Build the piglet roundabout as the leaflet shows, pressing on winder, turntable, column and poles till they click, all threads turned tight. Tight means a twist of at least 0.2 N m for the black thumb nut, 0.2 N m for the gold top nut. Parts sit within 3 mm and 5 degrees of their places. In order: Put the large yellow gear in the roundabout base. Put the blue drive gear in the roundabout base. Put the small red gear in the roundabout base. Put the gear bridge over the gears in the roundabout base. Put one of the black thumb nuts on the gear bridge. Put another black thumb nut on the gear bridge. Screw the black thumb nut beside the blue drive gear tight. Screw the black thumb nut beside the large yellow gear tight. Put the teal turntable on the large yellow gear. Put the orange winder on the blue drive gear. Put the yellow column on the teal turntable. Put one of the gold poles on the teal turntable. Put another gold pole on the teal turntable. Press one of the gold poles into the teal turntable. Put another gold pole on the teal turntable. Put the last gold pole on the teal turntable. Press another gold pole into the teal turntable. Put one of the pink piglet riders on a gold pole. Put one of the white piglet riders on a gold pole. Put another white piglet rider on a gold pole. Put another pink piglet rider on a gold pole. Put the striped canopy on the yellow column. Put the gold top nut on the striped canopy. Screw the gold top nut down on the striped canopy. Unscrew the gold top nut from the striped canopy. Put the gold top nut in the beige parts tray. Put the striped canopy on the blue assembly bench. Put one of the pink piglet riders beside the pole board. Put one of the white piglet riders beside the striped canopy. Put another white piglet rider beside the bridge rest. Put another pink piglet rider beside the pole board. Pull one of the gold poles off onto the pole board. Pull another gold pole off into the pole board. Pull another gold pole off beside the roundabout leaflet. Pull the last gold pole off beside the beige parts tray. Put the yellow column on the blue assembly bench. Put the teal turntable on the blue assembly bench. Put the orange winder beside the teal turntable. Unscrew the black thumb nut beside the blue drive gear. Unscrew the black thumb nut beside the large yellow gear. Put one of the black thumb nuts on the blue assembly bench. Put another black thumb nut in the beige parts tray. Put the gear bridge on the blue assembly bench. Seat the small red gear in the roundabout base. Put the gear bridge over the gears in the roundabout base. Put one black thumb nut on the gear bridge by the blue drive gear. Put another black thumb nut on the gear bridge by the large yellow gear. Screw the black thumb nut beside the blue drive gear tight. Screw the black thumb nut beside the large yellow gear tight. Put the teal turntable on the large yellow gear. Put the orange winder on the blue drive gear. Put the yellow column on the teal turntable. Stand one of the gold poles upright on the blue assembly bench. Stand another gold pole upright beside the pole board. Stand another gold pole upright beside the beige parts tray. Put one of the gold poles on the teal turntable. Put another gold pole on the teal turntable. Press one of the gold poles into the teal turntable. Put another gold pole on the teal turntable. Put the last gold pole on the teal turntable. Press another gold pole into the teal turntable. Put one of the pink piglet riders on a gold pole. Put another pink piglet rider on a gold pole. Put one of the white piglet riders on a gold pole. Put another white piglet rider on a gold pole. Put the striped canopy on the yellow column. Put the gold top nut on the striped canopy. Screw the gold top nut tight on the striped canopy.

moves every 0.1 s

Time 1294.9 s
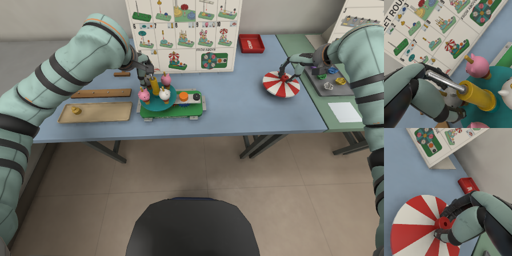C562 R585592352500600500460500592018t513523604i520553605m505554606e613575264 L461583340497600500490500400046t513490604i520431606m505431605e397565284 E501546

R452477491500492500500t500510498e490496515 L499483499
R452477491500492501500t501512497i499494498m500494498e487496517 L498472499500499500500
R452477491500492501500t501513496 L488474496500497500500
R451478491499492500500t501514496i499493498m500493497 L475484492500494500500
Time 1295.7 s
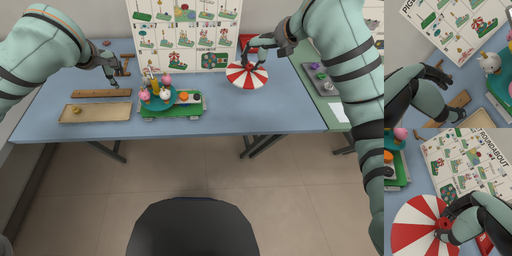C562 R543574345500600500440500580018t513523604i520553605m505554605e603567279 L438579334498600500511500401046t513490604i520431606m505431605e383558273 E501546

R453477491500492500500e473490522 L450514487500488500500
R453478491500492500500 L450515487500488500500
R453478491500492501500 L450515487500488500500
R453478491500492501500 L450515487500488500500e483494464
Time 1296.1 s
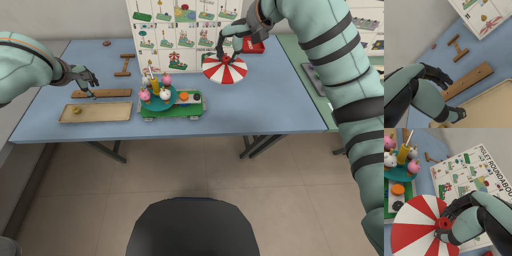C562 R522565341500600500431500572018t513523604i520553605m505554605e591561289 L415586329499600500529500404046t513490604i520431606m505431605e372555255 E501546

R454478491500493501500 L451515487500488500500
R453478490501493501500 L451514487500488500500
R453479490501492500500e462487514 L453513488500488500500
R453480491500492500500e459487512 L458512489500490500500
